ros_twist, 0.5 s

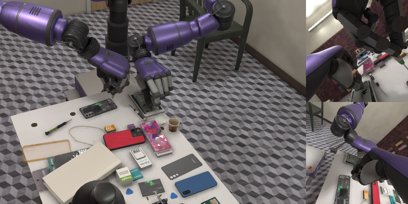R 626 -313 115, -5 0 -100, 30 95 -2, 0, tips 28 74 217, 42 90 220, 10 87 218, -18 75 98, -39 73 89. L 764 -168 59, 62 -6 -78, -78 7 -62, 12, tips 29 -54 196, 30 -110 198, 11 -76 130, -17 -70 116, -37 -69 104. Camera 1810 -852 1126, -65 42 -64, 48 87 8

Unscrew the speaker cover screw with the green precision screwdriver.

right_twist: {linear: {x: -0.003, y: 0.002, z: 0.003}, angular: {x: -0.01, y: 0.00, z: -0.94}}
right_gripper: {position: 0.000}
right_thumb: {thumb_x: 0.000, thumb_y: 0.000, thumb_z: 0.000}
right_index: {index_x: 0.000, index_y: 0.000, index_z: 0.000}
right_middle: {middle_x: 0.000, middle_y: 0.000, middle_z: 0.000}
right_ring: {ring_x: 0.000, ring_y: 0.000, ring_z: 0.000}
right_little: {little_x: 0.000, little_y: 0.000, little_z: 0.000}
left_twist: {linear: {x: 0.000, y: 0.000, z: 0.000}, angular: {x: 0.00, y: 0.00, z: 0.00}}
left_gripper: {position: 0.012}
left_thumb: {thumb_x: 0.000, thumb_y: 0.000, thumb_z: 0.000}
left_index: {index_x: 0.000, index_y: 0.000, index_z: 0.000}
left_middle: {middle_x: 0.000, middle_y: 0.000, middle_z: 0.000}
left_ring: {ring_x: 0.000, ring_y: 0.000, ring_z: 0.000}
left_little: {little_x: 0.000, little_y: 0.000, little_z: 0.000}
